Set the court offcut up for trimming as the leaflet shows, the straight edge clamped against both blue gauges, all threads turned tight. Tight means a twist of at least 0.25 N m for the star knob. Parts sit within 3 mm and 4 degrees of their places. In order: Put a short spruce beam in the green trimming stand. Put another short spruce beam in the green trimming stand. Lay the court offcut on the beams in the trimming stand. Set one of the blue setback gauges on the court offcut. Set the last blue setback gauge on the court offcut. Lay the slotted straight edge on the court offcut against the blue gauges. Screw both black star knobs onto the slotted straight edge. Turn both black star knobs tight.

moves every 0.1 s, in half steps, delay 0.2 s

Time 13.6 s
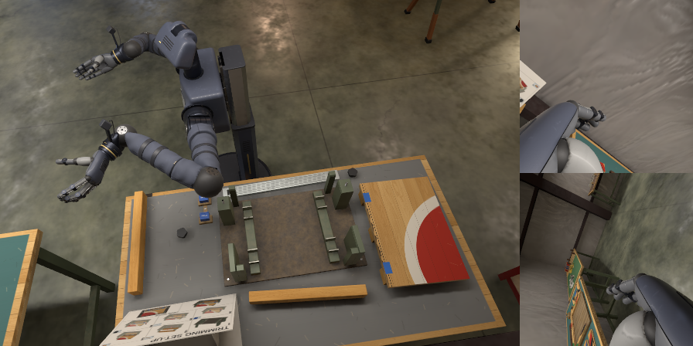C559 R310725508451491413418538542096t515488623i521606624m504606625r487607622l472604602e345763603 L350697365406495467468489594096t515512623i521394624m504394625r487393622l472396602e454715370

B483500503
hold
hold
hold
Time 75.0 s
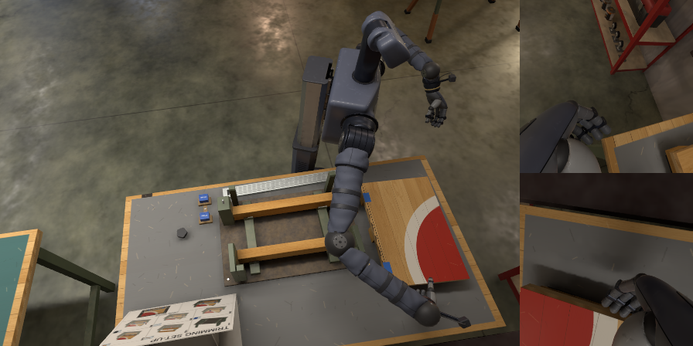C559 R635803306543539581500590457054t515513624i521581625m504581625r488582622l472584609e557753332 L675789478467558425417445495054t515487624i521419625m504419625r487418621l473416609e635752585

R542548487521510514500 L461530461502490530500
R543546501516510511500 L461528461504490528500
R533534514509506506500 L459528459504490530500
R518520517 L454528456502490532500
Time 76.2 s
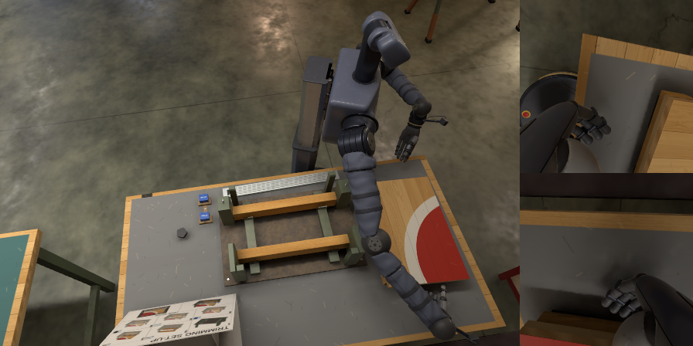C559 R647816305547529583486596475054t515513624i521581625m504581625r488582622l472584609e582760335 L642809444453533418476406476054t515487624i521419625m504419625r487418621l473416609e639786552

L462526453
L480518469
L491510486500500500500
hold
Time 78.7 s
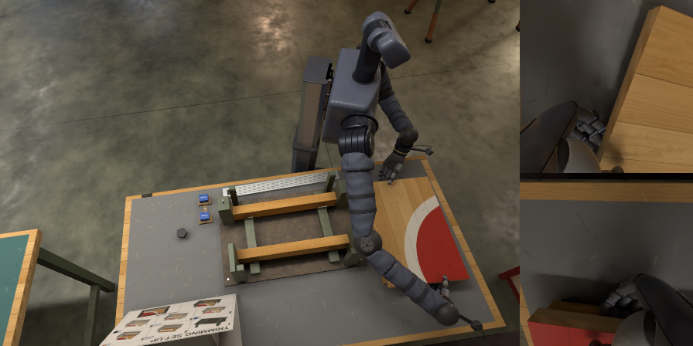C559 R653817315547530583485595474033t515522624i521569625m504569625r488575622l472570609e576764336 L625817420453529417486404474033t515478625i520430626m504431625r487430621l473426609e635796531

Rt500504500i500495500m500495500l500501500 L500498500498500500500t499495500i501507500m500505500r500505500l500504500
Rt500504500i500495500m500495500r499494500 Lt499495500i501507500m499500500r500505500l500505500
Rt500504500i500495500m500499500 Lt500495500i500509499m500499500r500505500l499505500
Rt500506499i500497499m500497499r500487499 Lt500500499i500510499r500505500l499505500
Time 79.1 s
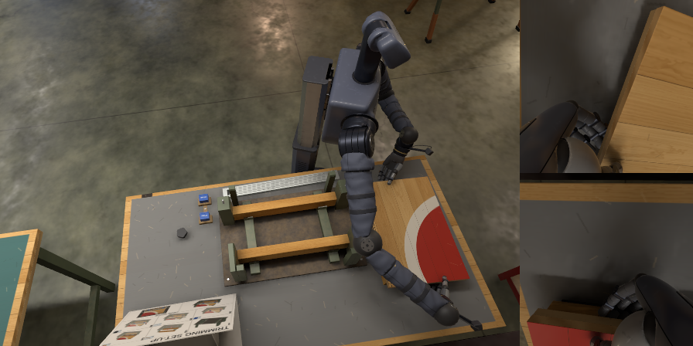C559 R653817315547530583485595474024t515526624i521564626m504565626r488574622l472570609e576764336 L625817420453529417487404474025t515473625i521433627m504434626r487436621l473431609e635796531

R501496506t501519494i500491496m500494497r500485499l500499500 Li500511499r500505500l500505500
Rt503530489i499485494m500490496l500498500 Lt500492498i500508498m500503499l500506500
Rt504532487i499483494m501489495r499489499 Lt502478494i500514495m500506498
R502496508t504532487m501488495r499489498 L499494496t503467488i499520492m500509497
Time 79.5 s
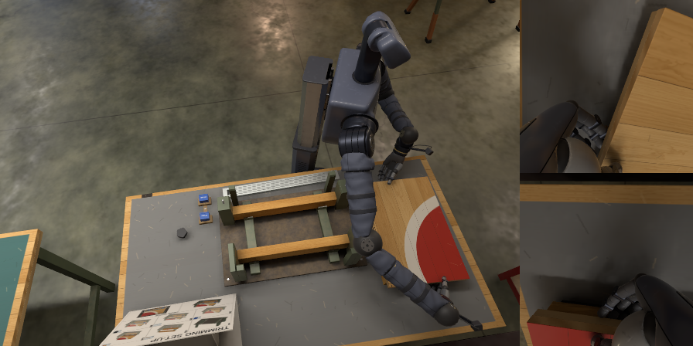C559 R653817314547530583485595474020t515528624i521562624m504564626r488569623l472570609e576764336 L625817421453529417487404474024t515474624i521435628m504433626r487442621l473437609e635796531

R500486510i499488496m501486494r500493497l501497500 L499484496t504465486i499523491m500509497
R500470510r500492497 L500470498t504467486m500510496l500501500
R500456510t505530488i499486495m501483493 L500456498t504470487i500525490m501512495
R499444506 L499444496t504473488i500529489m501516494r501504499
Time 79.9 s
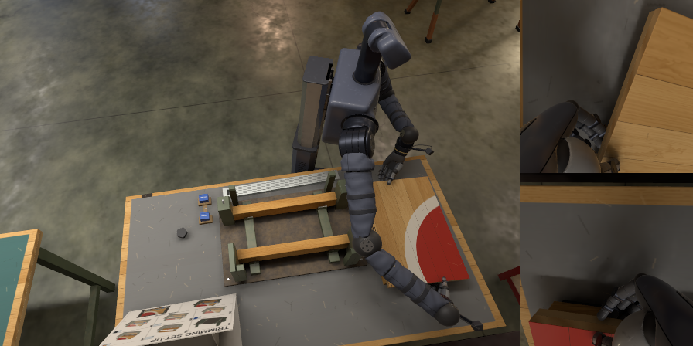C559 R653816314547530583485595474017t514532623i521560624m504567627r487568623l472572610e575764336 L625816421452530417487405473020t514466623i520432627m503431626r487440622l472440609e635796531

R497446507i499483494m501480492r501491497 L497448496t504474489
R497454507 L497456496i499527491r501503499
R499470506 L499470496
R499480506 L501480496t503475489i499530489
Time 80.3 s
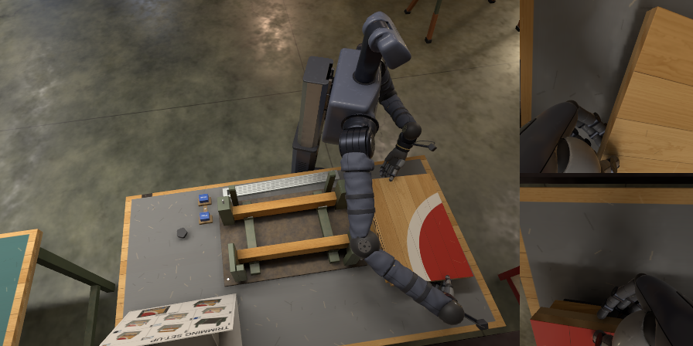C559 R653808315547530583485595474016t515533623i522561625m504567627r488568623l472572610e572762334 L625808421452530417487405473020t515465623i521431627m504430626r487441622l472441609e638795529

L502486498
hold
R495484507502500502500 L504486499496500499500i499528490
R482486510502508502500 L520486506496508499500
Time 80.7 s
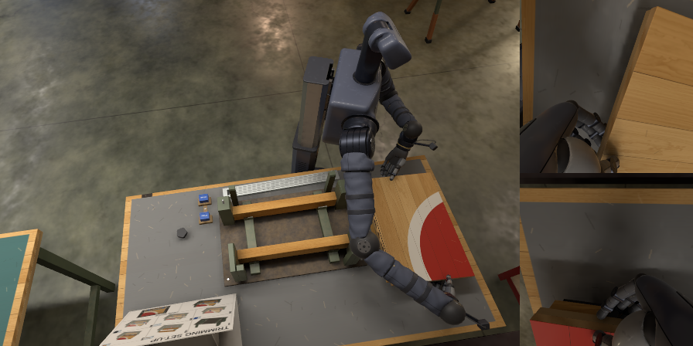C559 R653808314547530583485595474016t515532623i522560625m504567627r488568623l472572610e572761334 L625808421452530417487405473020t515465623i521431627m504430626r487441622l472441609e638795529

R466486515502518500500 L540486516495516497500i499530489e537474513
R456482523502524500500 L560482527497524496500
R457472531502528500500t504527489m501480491e407484505 L573476530498528498500
R471462537502528500500e423494512 L584466530496526499500
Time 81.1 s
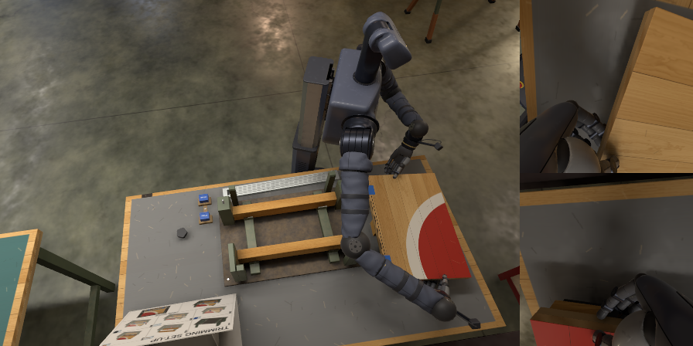C559 R648808316557530576483595476016t515533623i522561625m504567627r488568623l472572610e559760334 L632807424443530424483405475020t515465623i518431627m503430626r487442621l472441609e644791532

R487454537504524499500 L589456527496524499500
R505448536504518499500 L586448523498518498500
R519444533504514499500 L579446519498512498500
R526444527502510500500 L566446515496508499500
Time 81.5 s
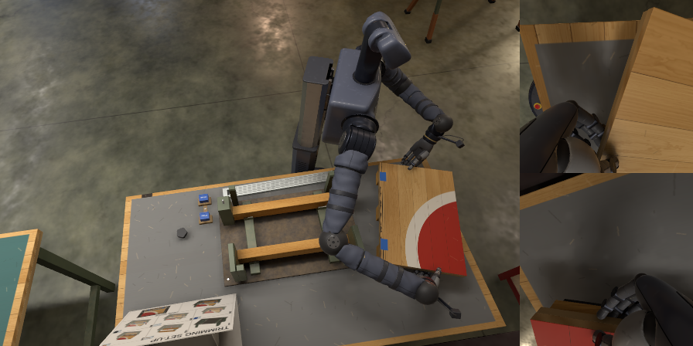C559 R645802322571529564479596480016t515533623i522561625m503567627r488568623l472572610e545759337 L650801432429530436478405479020t514465623i517431627m503430626r487442621l472441609e655782532

R527436523502506500500 L557444511496506499500t503476490m501517493
R529424523502506500500m501479490 L557434511498506498500
R531416520504508499500 L561422508498506498500
R528408517504508497500 L560410504498506498500
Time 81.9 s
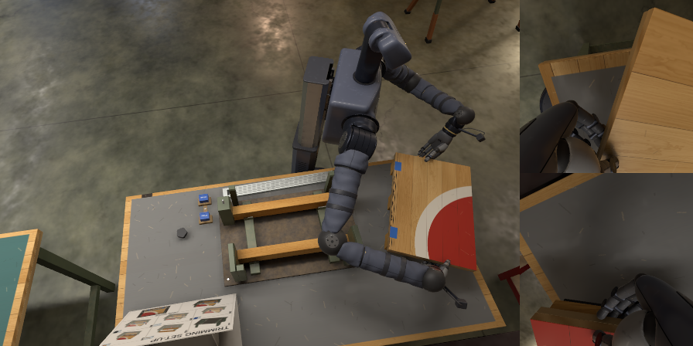C559 R651792326575530559477595481016t515533624i522561625m503567627r488568623l472572610e546756335 L664792435425530441477405480020t514466623i517431627m503430626r487442621l472441609e662774530

R523402514502508498500 L555404499498506498500e549428478
R516396511502508500500 L548398496498506498500e552408485
R510392508504506499500 L542396494498506498500e547406482
R505392505504506497500 L535396491498506498500e540406478
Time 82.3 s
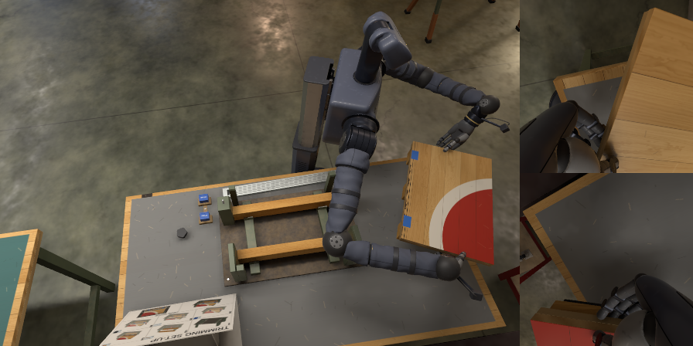C559 R657775328579530554476596482016t515532624i521560625m502567627r488568623l472571610e549749332 L677775436422530446476405482020t514466623i517431627m503431626r487442621l472441609e672760526

R503398504502506498500 L528400488498506498500e533406479
R501414504502504498500 L520416490498504498500e523422481
R499434504504504497500 L513432493e513448483
R497456505 L504456497498500498500e505474493
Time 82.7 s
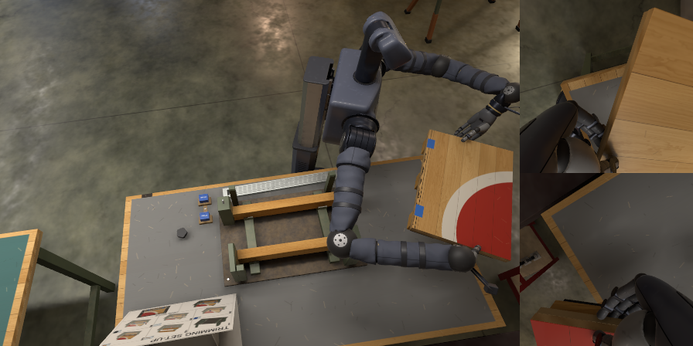C559 R658757327581529550476596483016t515532624i521560625m502566627r488568623l472571610e550741329 L684757434419530450475405483020t514466623i517431627m503431626r487442621l472441609e678742522

L498474498
Rt504526489i499484494m503478489r500491497
Lt502476491i503530489r501501500
hold
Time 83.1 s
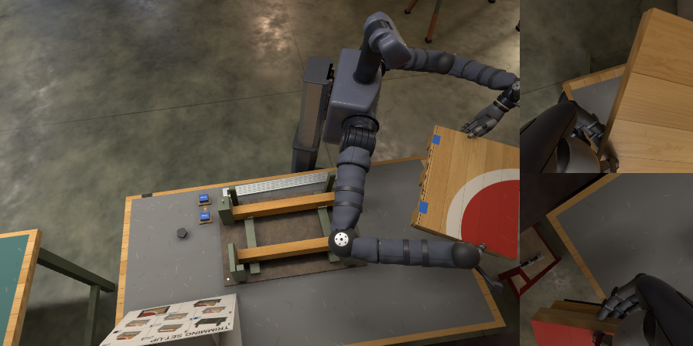C559 R658754327582529549476596484016t515532624i522560625m503566627r487568623l472571610e551739329 L685754433418531451474405484020t514466623i517431627m503431626r487442621l472441609e679739521

Li500527491m501517493 B498500495
Rt503530487i498484493m499485494r500492497l500498500 Lt502471487m501513496 B495500487
B492500476
R489480508 L487480495 B489500467
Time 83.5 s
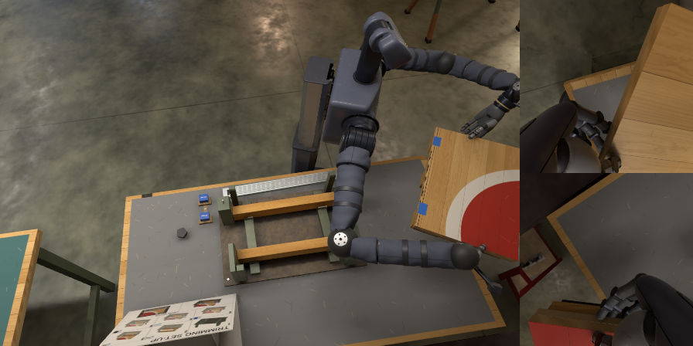C559 R656754326583529548476596484016t516532624i522560625m506567627r487568623l473572610e547740329 L684754432418531452475405483019t516465623i524431627m502430626r488443621l472441609e679739519

R489480504t504528487i498482493m500483493l500498500 Lt505475488i498529490m501517494 B486501458
B483501450
B480501444
B478501438
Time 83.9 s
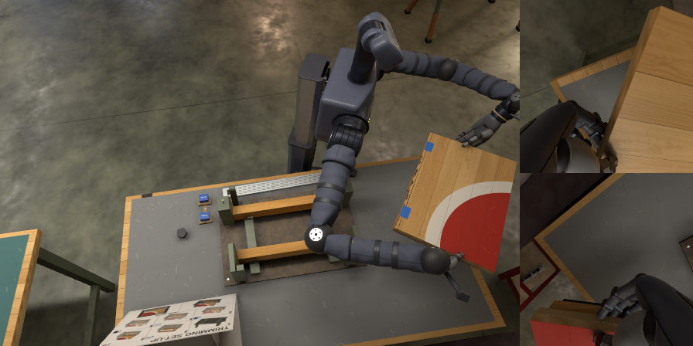C559 R632754317588529537474596488016t515533623i522561625m504568628r487569623l473574610e525740335 L673754419413531462472405487019t514463623i522429627m503428627r488443621l472441609e679739507

R494480509 L490482502 B476502432
B475502427
L490482500 B473502425
B472502423
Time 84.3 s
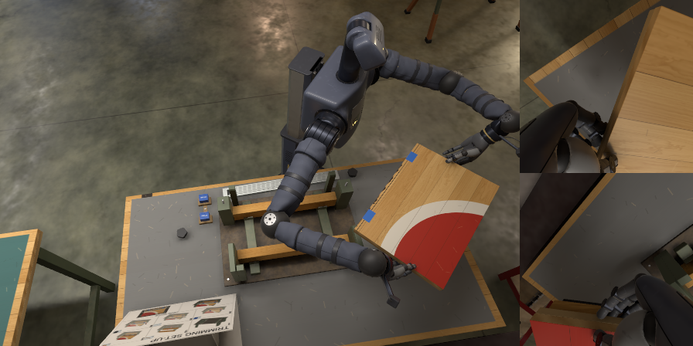C559 R589754311594529518472596493016t515534623i522561625m504568628r487569623l472574610e489740350 L651754402407531481470405493019t514463623i522429627m503428627r488443621l472441609e675739486

Rt503527488r501491497l500498500 L495484503 B472502421
Lt506476489m501518493r500499501 B472502420
B473502421
B473502424
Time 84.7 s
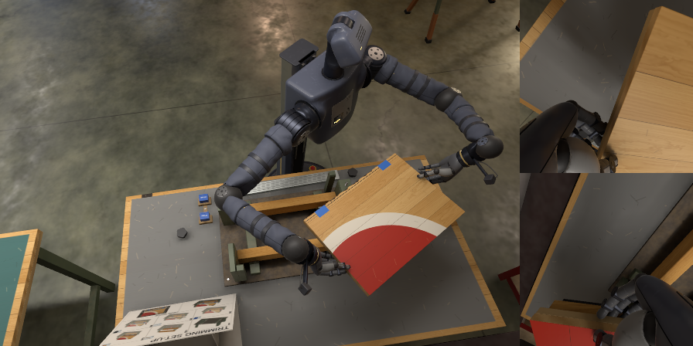C559 R539754315596529495471596500016t515534623i522561625m504568628r487570623l472574610e452740377 L621754388405531504469405500019t514463623i522429627m503428627r488443621l472441609e665739464

B474502427
B476502432
B478502437
L499484504496500503500 B480502444
